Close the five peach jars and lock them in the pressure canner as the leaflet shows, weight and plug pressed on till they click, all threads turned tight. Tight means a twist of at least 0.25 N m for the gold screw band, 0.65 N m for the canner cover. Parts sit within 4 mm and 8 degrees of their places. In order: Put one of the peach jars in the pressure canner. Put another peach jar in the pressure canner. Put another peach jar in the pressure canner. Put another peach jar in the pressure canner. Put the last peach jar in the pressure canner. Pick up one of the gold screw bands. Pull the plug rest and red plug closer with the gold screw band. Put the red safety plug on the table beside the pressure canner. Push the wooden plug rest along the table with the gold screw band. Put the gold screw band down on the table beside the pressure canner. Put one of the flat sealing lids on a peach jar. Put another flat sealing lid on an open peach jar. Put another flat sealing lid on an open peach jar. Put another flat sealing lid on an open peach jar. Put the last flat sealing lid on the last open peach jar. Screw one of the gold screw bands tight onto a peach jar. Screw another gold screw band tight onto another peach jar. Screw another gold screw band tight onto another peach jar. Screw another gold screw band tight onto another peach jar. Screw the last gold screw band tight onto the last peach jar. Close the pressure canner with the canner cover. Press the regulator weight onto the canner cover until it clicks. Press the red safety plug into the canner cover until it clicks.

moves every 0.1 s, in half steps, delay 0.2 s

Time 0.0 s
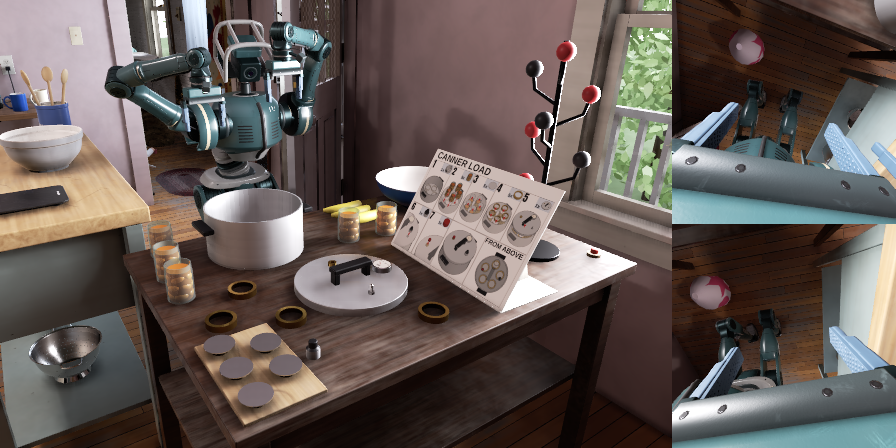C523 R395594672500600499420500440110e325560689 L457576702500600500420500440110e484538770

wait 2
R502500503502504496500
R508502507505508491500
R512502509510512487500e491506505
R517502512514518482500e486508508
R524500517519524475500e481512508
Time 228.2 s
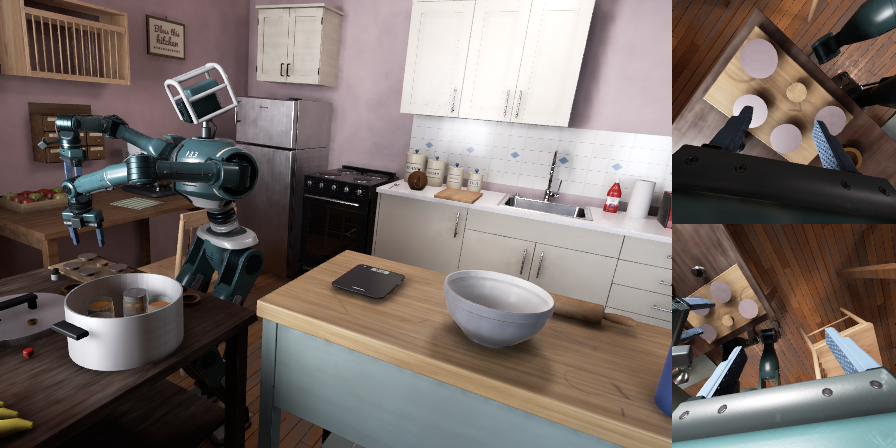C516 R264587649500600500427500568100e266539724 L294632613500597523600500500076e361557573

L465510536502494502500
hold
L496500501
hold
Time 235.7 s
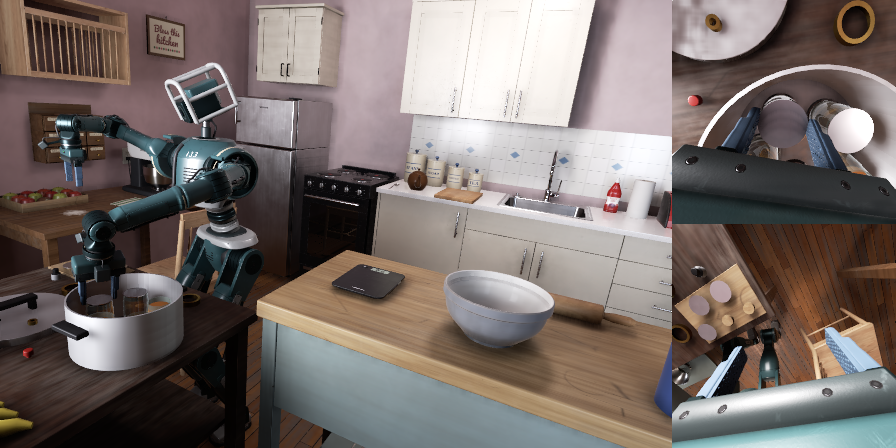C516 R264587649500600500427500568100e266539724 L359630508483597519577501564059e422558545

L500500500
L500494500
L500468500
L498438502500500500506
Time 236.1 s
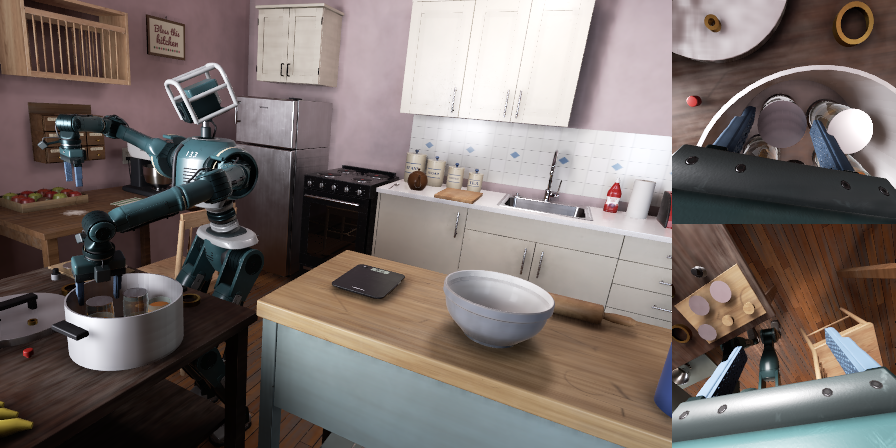C516 R264587649500600500427500568100e266540724 L359630508483597520577500564070e422558545

L488414514500506498500
L474408530498516498500
L453442560495530497500e483462505
L438486583495540497500e468476503
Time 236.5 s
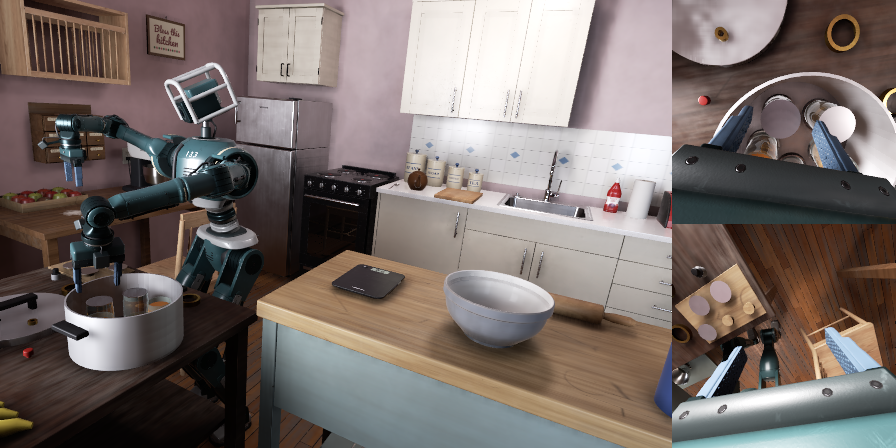C516 R264587649500600500427500568100e266539724 L358619509484597520578500563076e424553546

L430516594495544497500e456486503
L428524594493544497500e450494504
L428526594494546499500
L428526594494546499500
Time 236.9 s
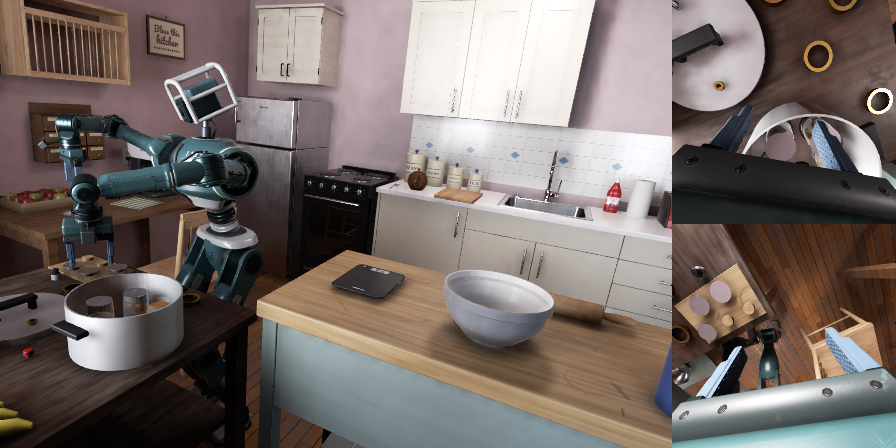C516 R264587649500600500427500568100e266539724 L346613525491598520591500540076e418547547

L427526592494546499500
L427526592494546499500
L427526592494544501500
L427524592494544503500
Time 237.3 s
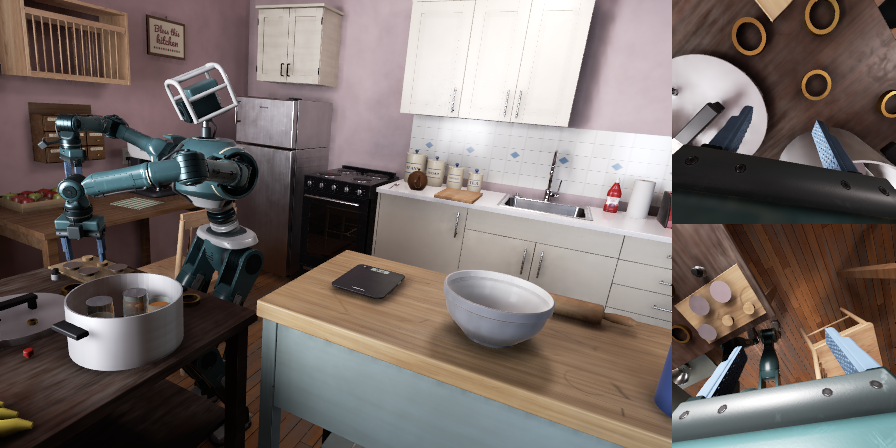C516 R264587649500600500427500568100e266539724 L331618545499599516600500507076e404548548

L427524592494544503500
L425526593492546503500e411508542
L425526593492546503500
L425524591492544503500
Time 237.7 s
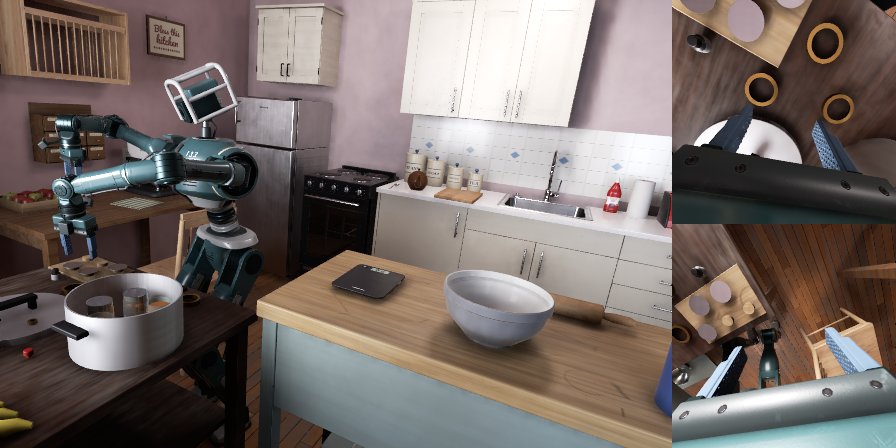C516 R264587649500600500427500568100e266539724 L316623565503599511597500474076e387550554

L425524591495544505500
L425526593495546505500
L425526593495544505500
L428524586495542507500
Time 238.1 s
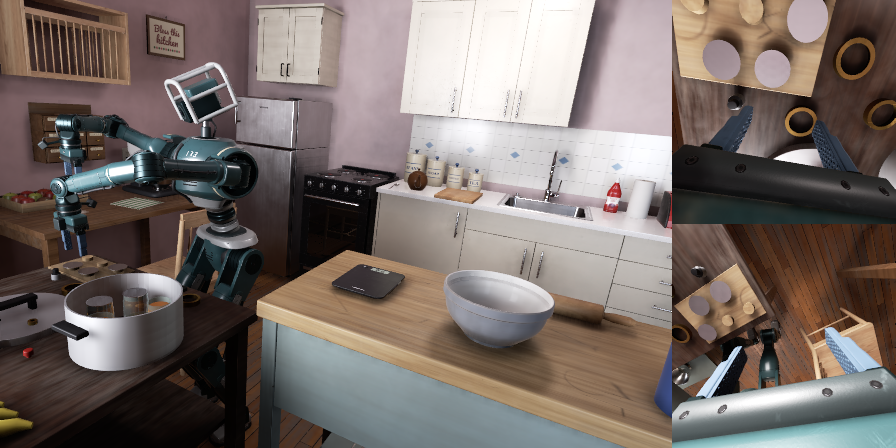C516 R264587649500600500427500568100e266539724 L300629584503600505583500444076e368553566

L442518572497534507500
L457512551497524505500
L478506526498514502500
hold
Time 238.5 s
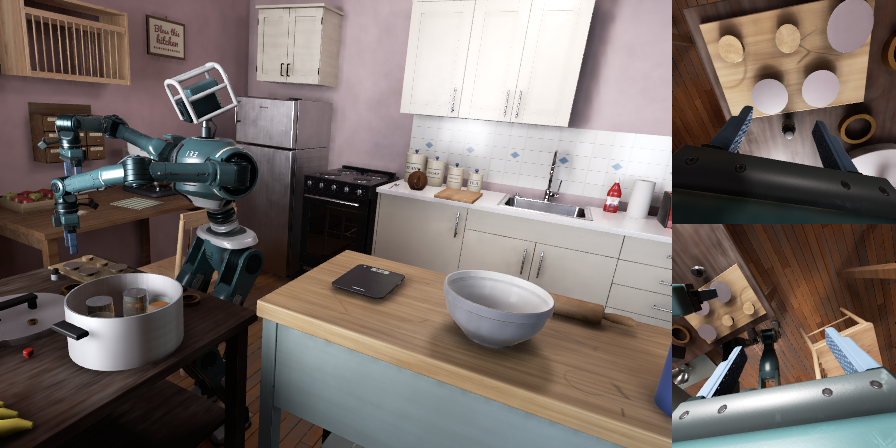C516 R264587649500600500427500568100e266539724 L285634603501600501562500422076e355560582

L500500500
hold
L500506500
L500528500
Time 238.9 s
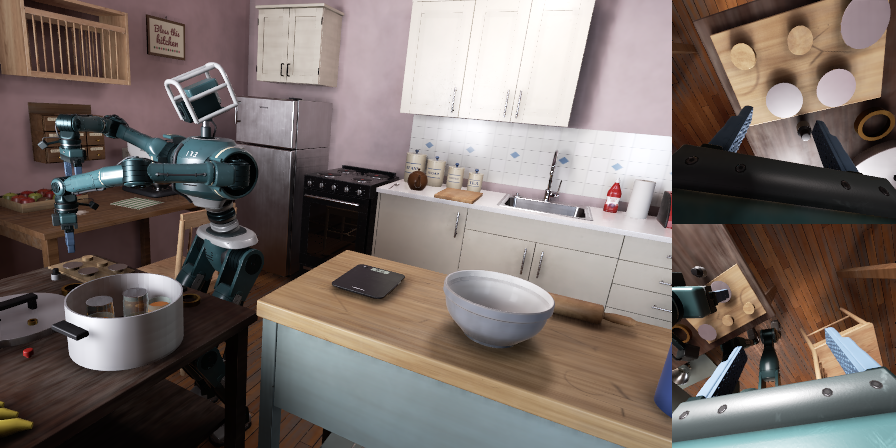C516 R264587649500600500427500568100e266539724 L283635606500600500557500418076e352561586

L502554500
L502564502
L502562500
L502544502
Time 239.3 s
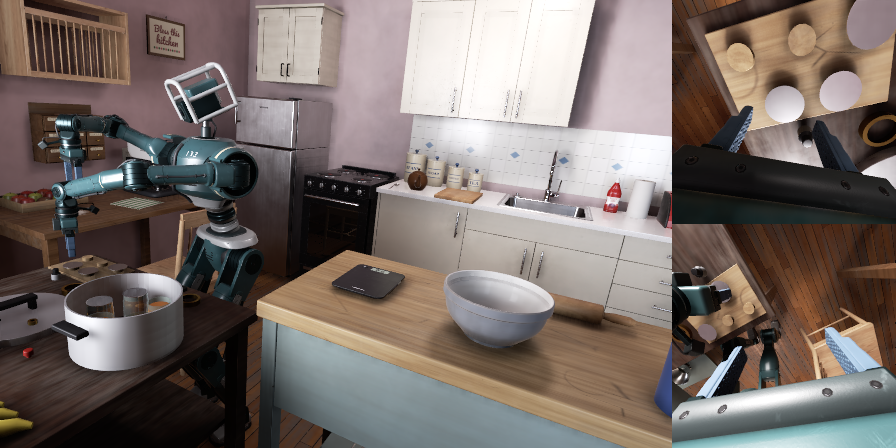C516 R264587649500600500427500568100e266539724 L283641606500600500557500418076e352564586

L500526500
hold
L500504500
hold
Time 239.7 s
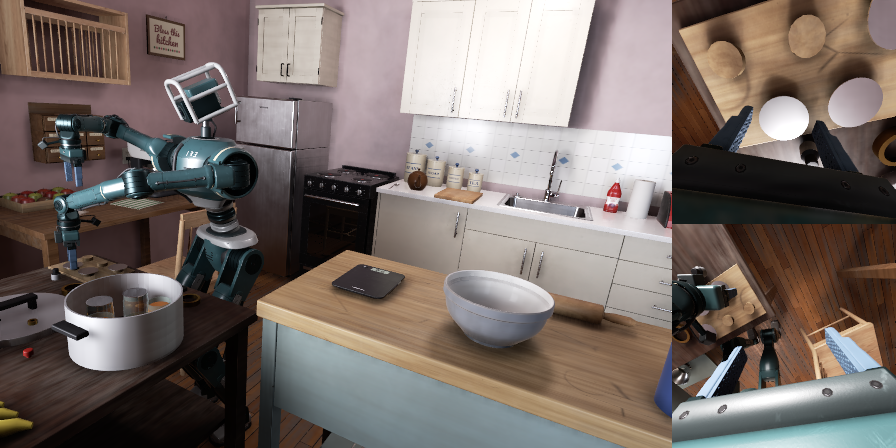C516 R264587649500600500427500568100e266539724 L283650606500600500557500418076e351570588

L500500500500500500475
hold
hold
hold
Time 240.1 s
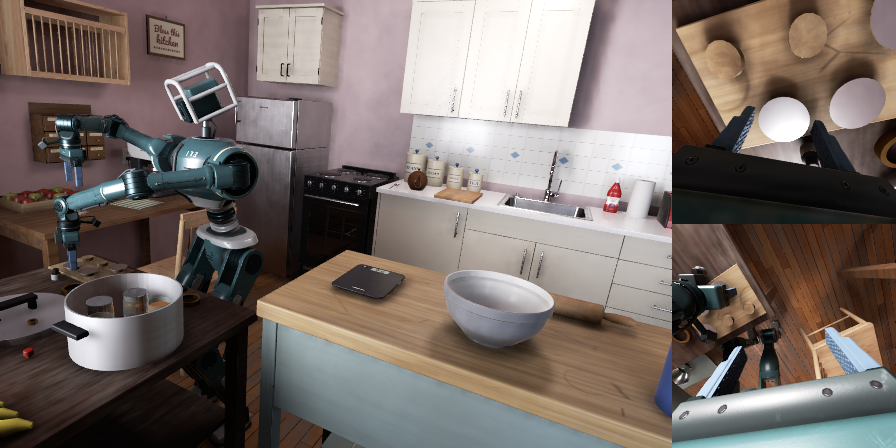C516 R264587649500600500427500568100e266539724 L283651606500600500557500418068e351571588

hold
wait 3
L500486500
L504474497
L522468484500496500500
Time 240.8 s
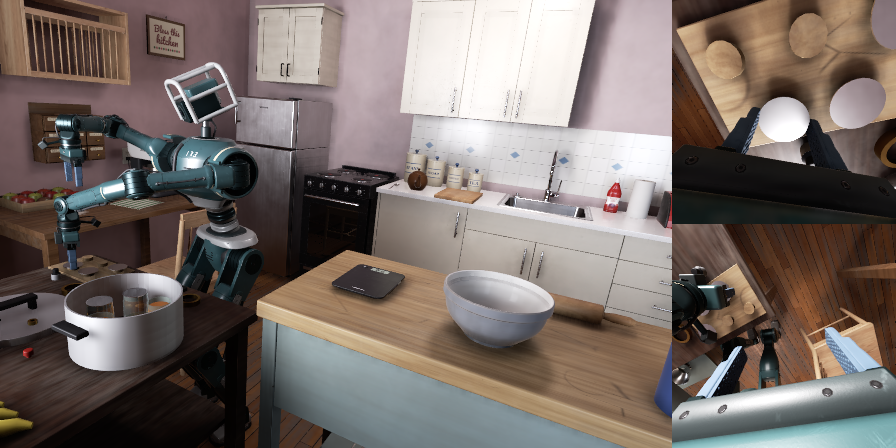C516 R264587649500600500427500568100e266539724 L283651606500600500557500418060e351571588

L544466471500492500500
L568458453500490500500
L582450445500488500500e566436417
L590446441502486498500e577436421
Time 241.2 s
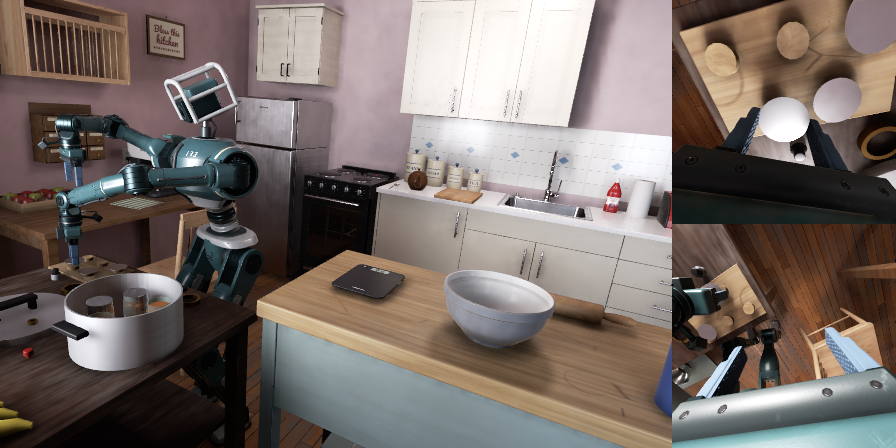C516 R264587649500600500427500568100e266539724 L287644603499600500560500420060e355565581

L590446441502486498500e582442430
L590446439502486498500
L592446439500484498500
L593448435500484498500
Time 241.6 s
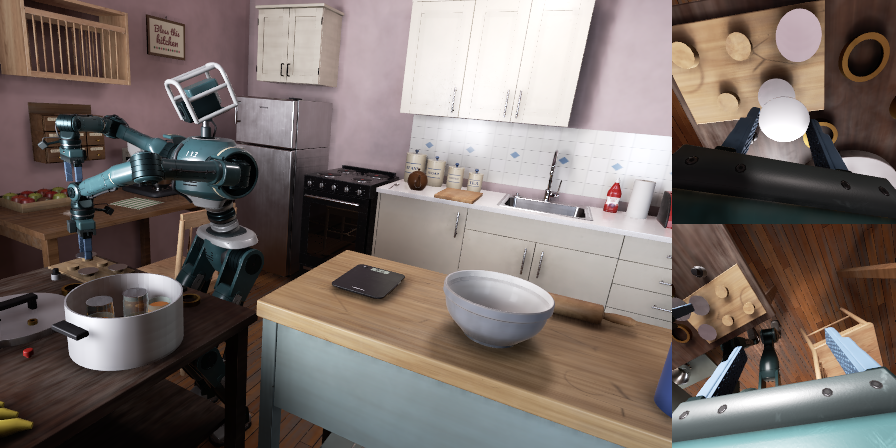C516 R264587649500600500427500568100e266539724 L305633591499600500567501426060e371552564

L591454433500486498500
L590460429502486498500
L590464427502484498500
L591468423500484498500
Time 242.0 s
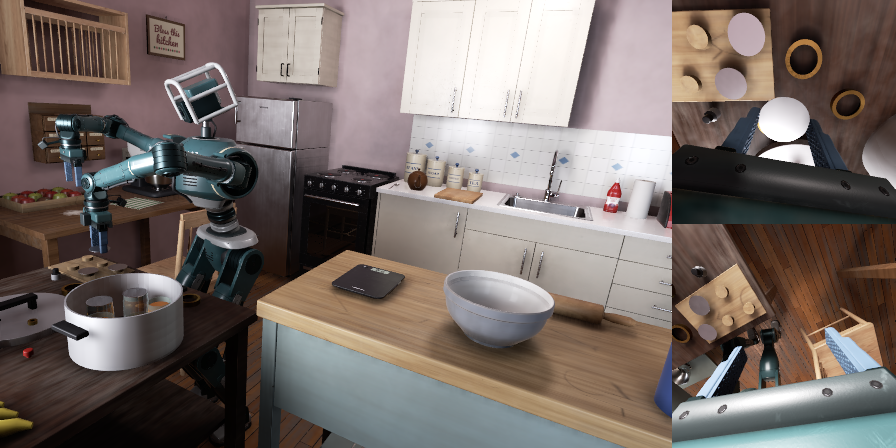C516 R264587649500600500427500568100e266539724 L324622578499600500575501433060e392543553

L589474421500486498500e606488490
L589480419500486498500
L586484418500484498500
L586490416500484498500
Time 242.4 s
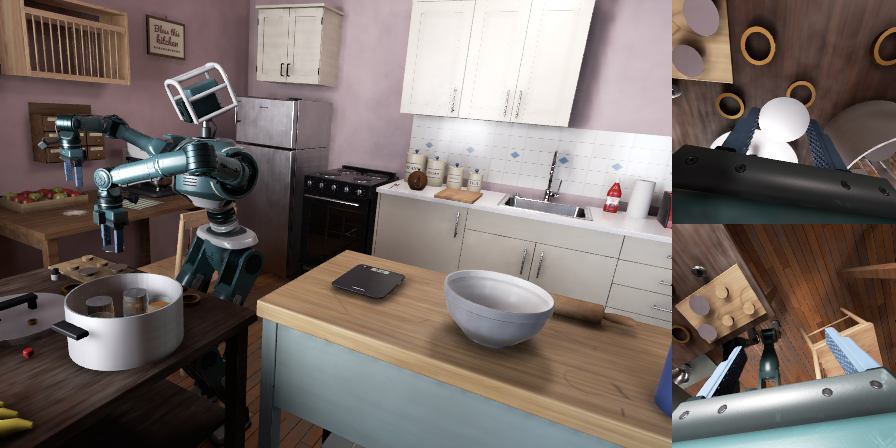C516 R264587649500600500427500568100e266539724 L344616561499600500581501442060e415540549

L584494414500484500500
L581498412498484500500
L581500412498486498500e567516514
L579500413500486498500e555514514
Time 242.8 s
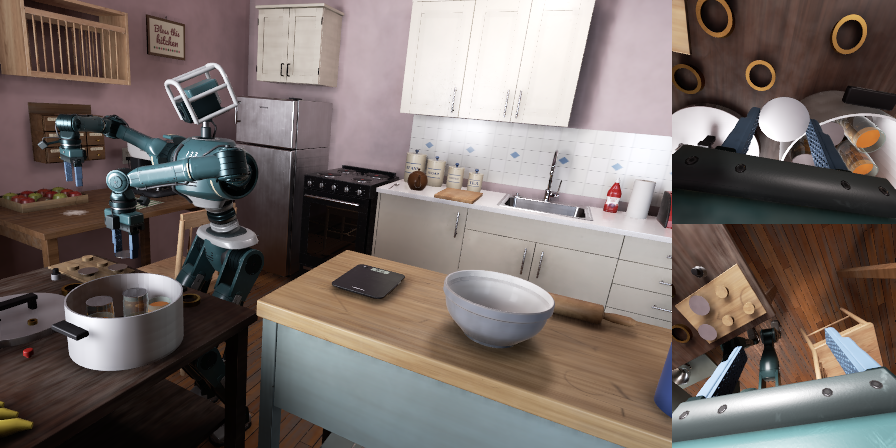C516 R264587649500600500427500568100e266540724 L362613543499600501588501452060e435544549

L576500417500486498500e547516513
L562500432500488500500e534522509
L545500450498492500500e523518506
L524500474e510512502
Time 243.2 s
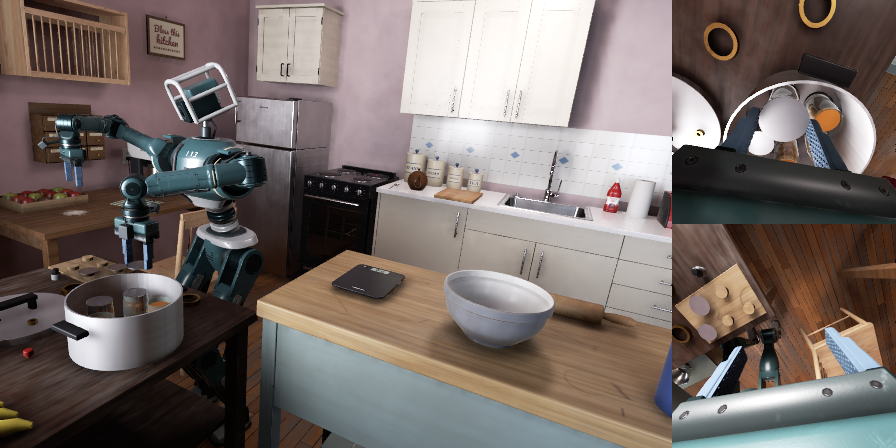C516 R264587649500600500427500568100e266539724 L378613525500600501592500462060e448547552

L509500493500498498500
L500500500
hold
hold
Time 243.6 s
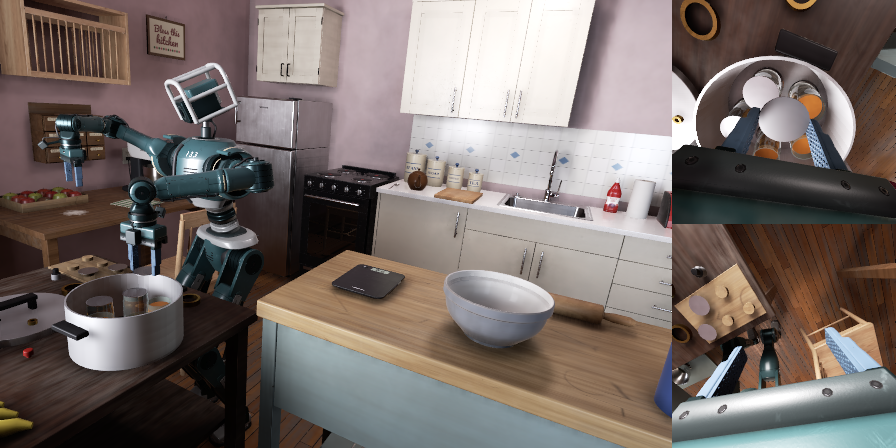C516 R264587649500600500427500568100e266540724 L385613518500600500594500465060e451550553

hold
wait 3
B499502500
B497509500
L500500500 B495518501
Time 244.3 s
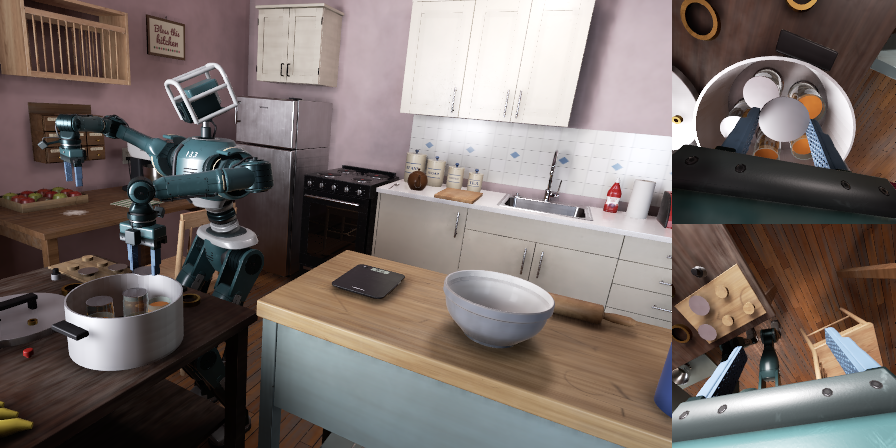C516 R264587649500600500427500568100e266540724 L385613518500600500594500465060e451550552

B494523501
B494524501
B495519501
B498511501
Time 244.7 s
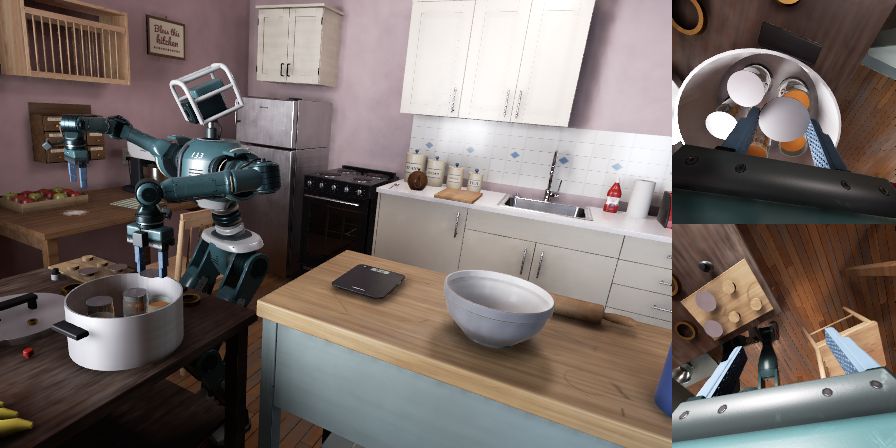C516 R271587645500600500427500568100e272540721 L392613515500600500594500466060e457550550

hold
hold
hold
hold
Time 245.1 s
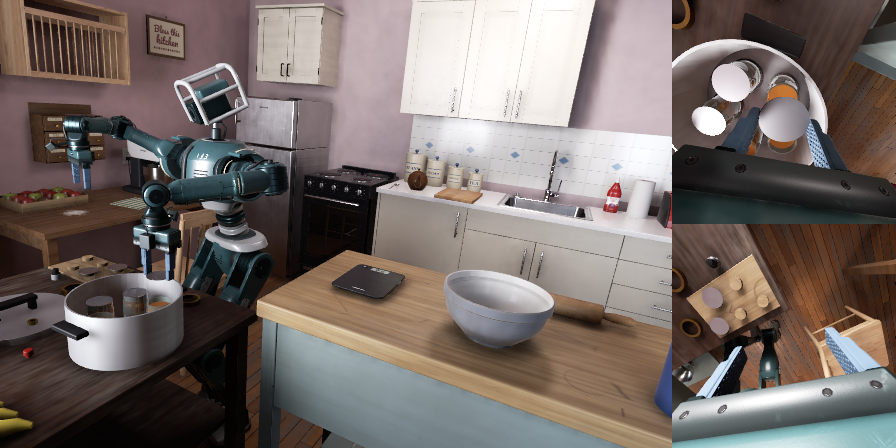C516 R275587643500600500427500568100e277539717 L396613512500600500594500466060e462550547

hold
hold
L500502500
L500516498
L500530498
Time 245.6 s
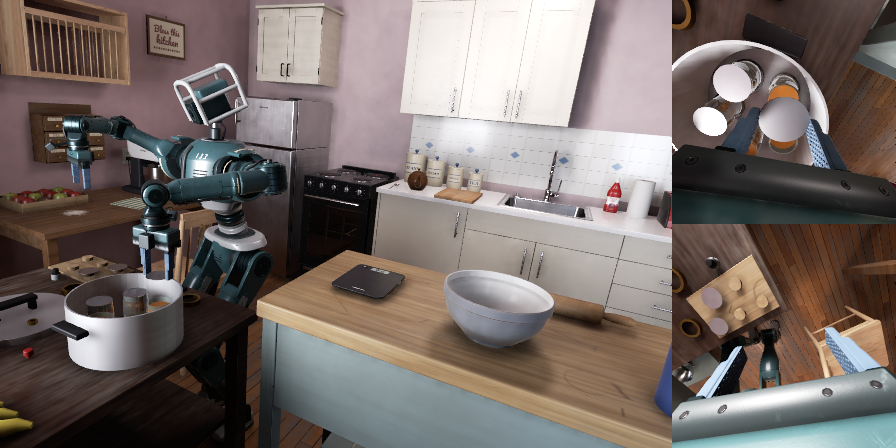C516 R275587643500600500427500568100e276540718 L396613513500600500594500466060e462550547

L500534498
L500530498
L502518500
hold
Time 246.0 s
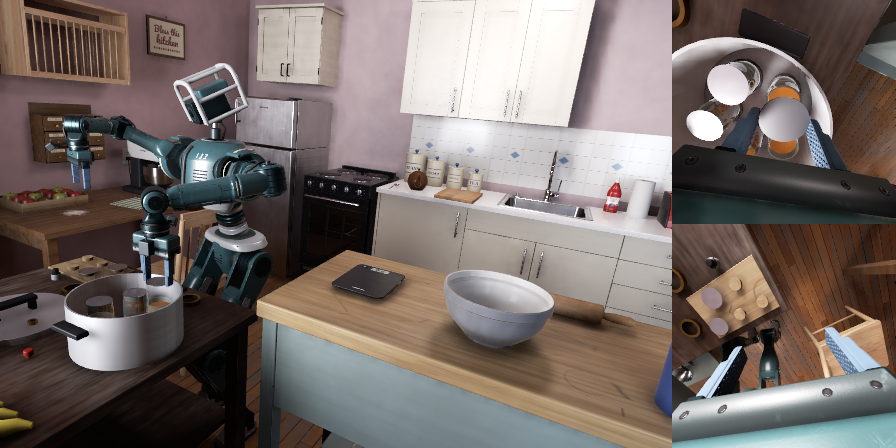C516 R275587643500600500427500568100e276540718 L395618512500600500594500466060e461551546

hold
hold
L498520500
L498540500
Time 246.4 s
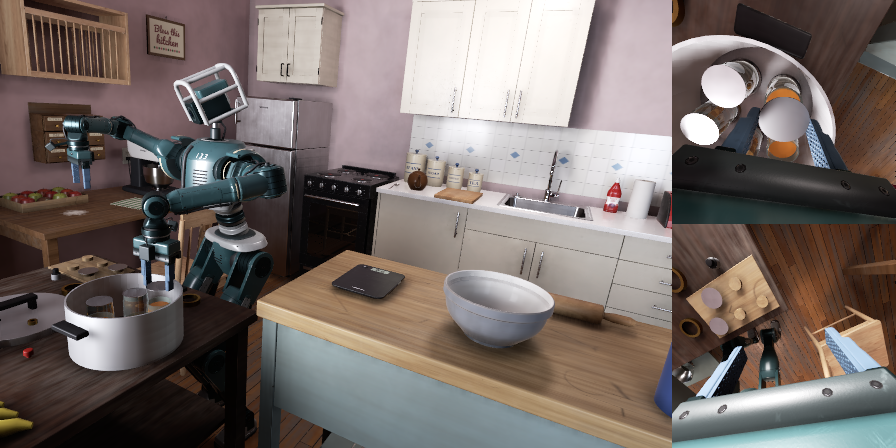C516 R275587643500600500427500568100e276540718 L396620512500600500594500466060e461552546

L500542500
L500532498
L500526500
L500520500
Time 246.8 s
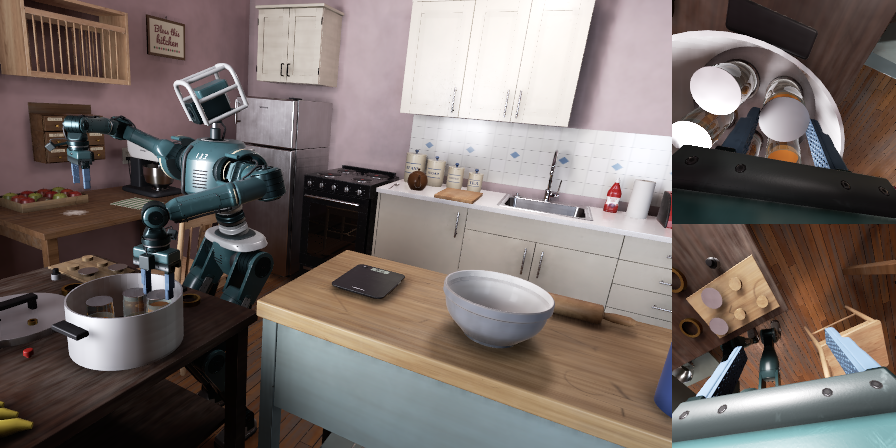C516 R275587643500600500427500568100e276540718 L395627512500600500594500466060e460554546

L500512500
hold
hold
L500502500500500500510
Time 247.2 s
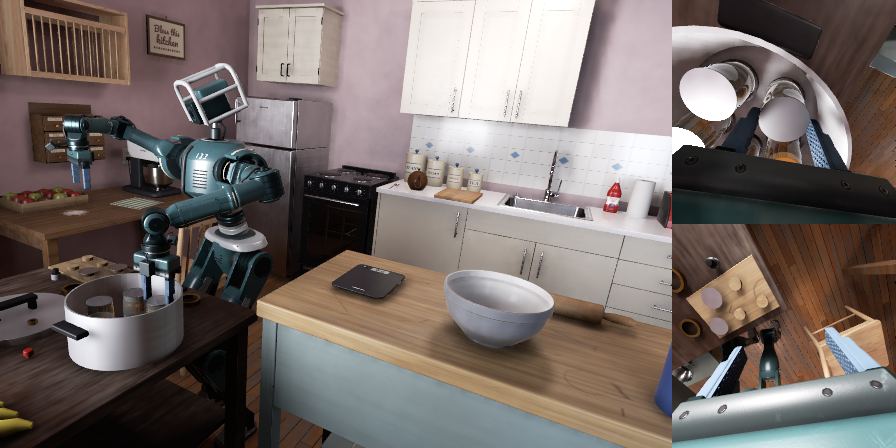C516 R275587643500600500427500568100e276540718 L395631512500600500594500466060e459555545

hold
hold
hold
L500484500
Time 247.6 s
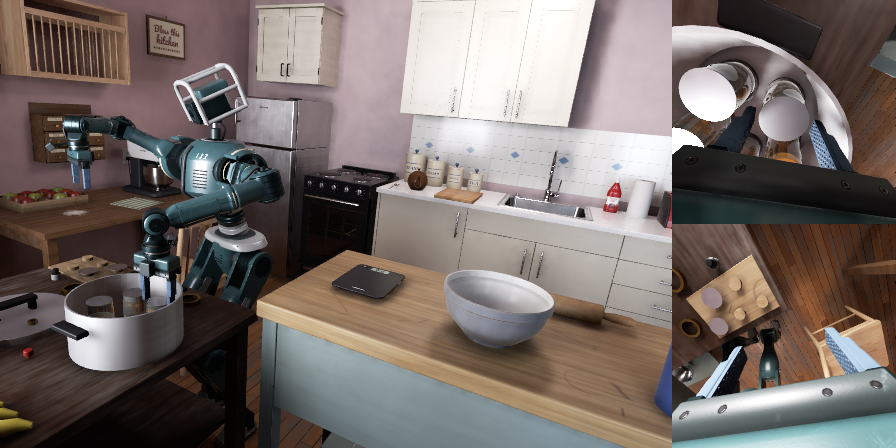C516 R275587643500600500427500568100e276540718 L395631512500600500594500466070e459555545

L500456500
L490432512500504500506
L471422533500508500500e496472503
L448436555500514500500e479466497
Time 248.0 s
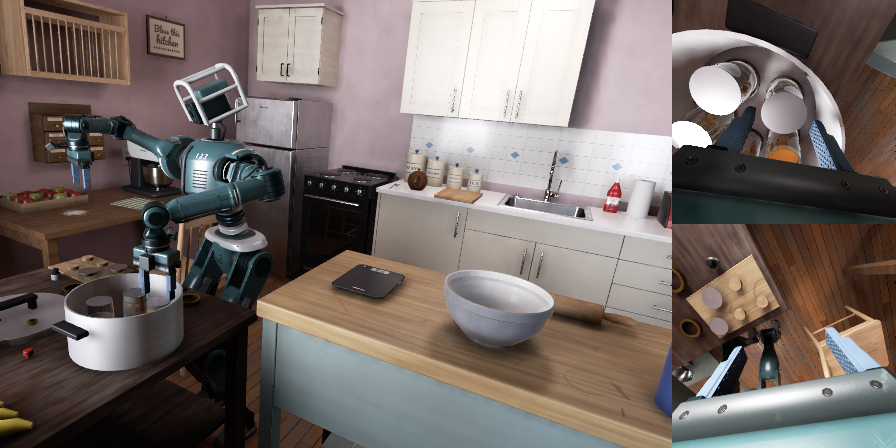C516 R275587643500600500427500568100e276540718 L395625512500600500594500466070e460554546

L431466576500520500500
L423492587500522500500
L421502589500522500500
L419502590502522500500
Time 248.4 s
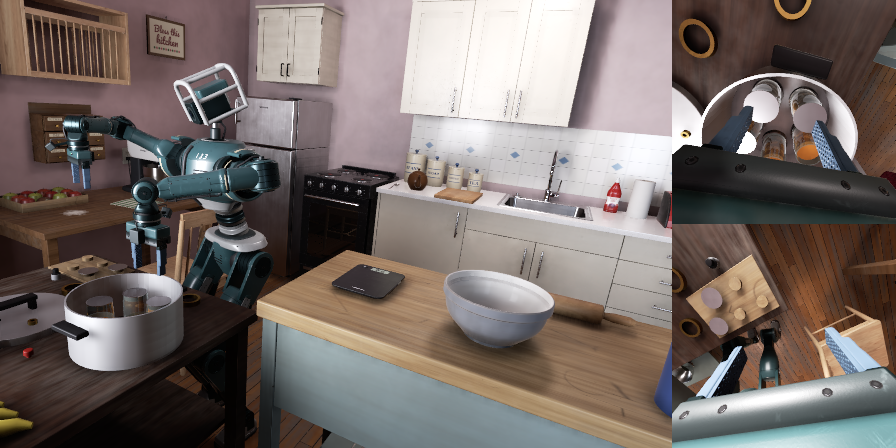C516 R275587643500600500427500568100e276540718 L384614525500600500589500455076e457548545

L419502590502524500500e421480488
L417506588500524500500e414482491
L416508584500524502500e406486496
L414514582500524502500e403494501
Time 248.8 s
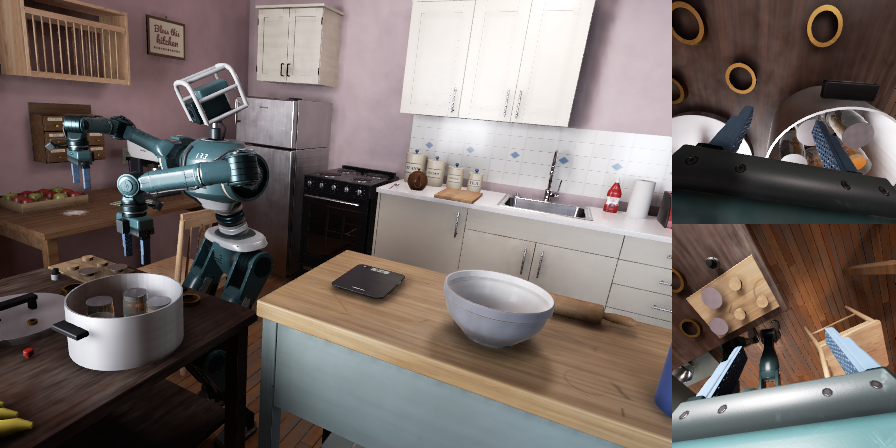C516 R275587643500600500427500568100e276539718 L367615544501600500580499440076e442545542

L413516580500522500500e396496508
L411520579502522500500e391502515
L410524575502524502500
L410528571500524502500
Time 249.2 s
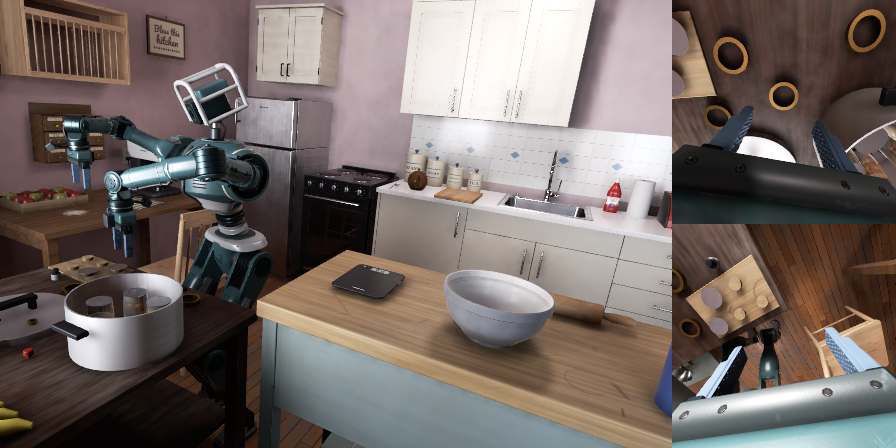C516 R275587643500600500427500568100e276540718 L348618562501600499569499428076e421543543

L408532569500524502500
L407536567500524500500
L407538565500524500500
L409538563500524502500
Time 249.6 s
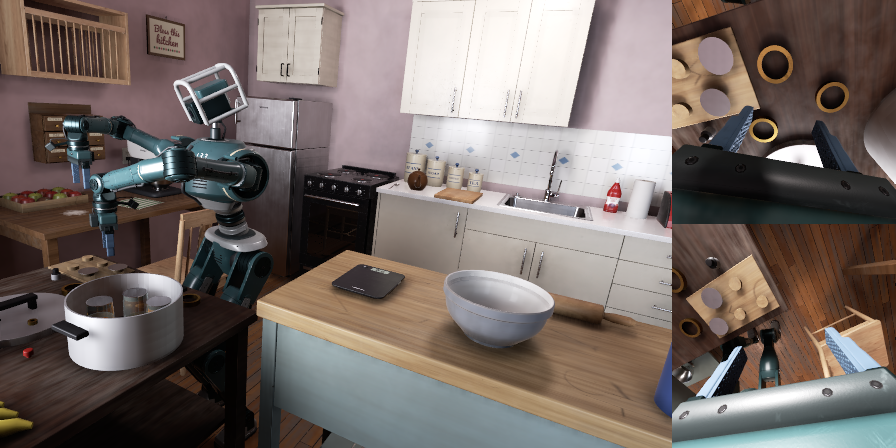C516 R275587643500600500427500568100e276539718 L329624578500600500555500416076e398546549

L409538563500524502500
L420534555498520502500
L438526542498516502500
L461516522500510502500
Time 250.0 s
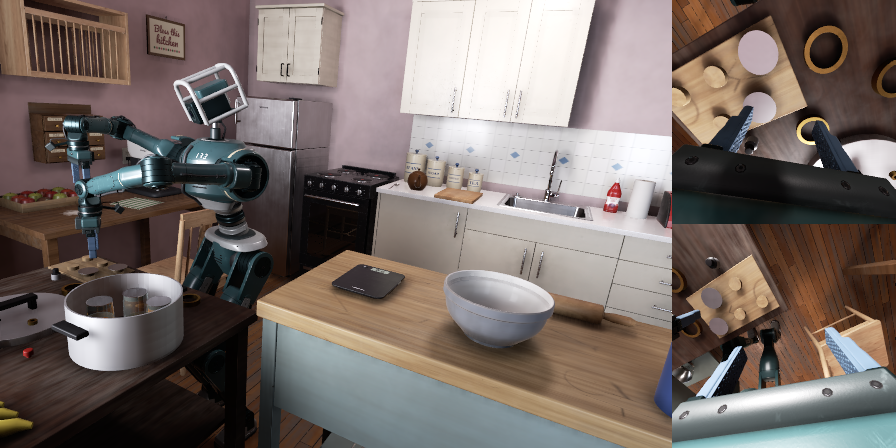C516 R275587643500600500427500568100e276539718 L310632592501600500539500408076e377555562

L483508509
hold
hold
hold
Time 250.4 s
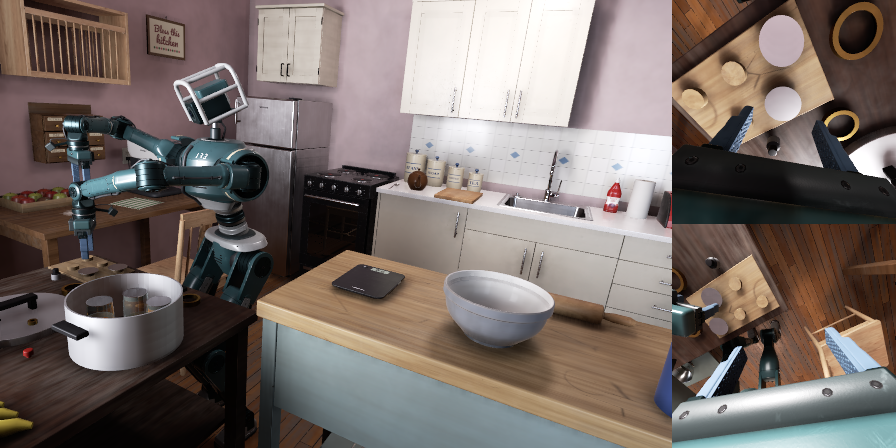C516 R275587643500600500427500568100e276539718 L303635596500600500534500406076e370560570

hold
hold
L499500496
hold
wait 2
